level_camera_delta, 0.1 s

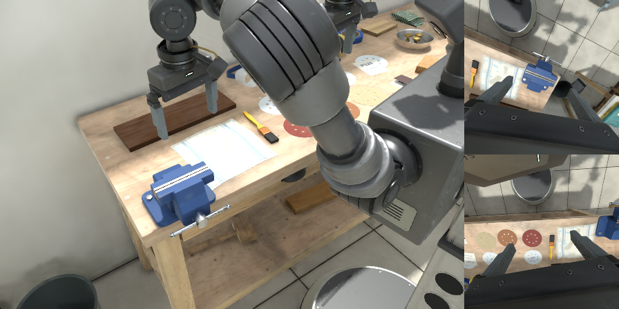R 217 410 818, 0 100 0, -74 0 -67, 110. L -105 417 594, 0 100 0, -74 0 -67, 110. Base. Camera 732, -3 65 76, 100 5 0

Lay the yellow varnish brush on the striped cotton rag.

R500500500 L500500500500500500500 B507500569
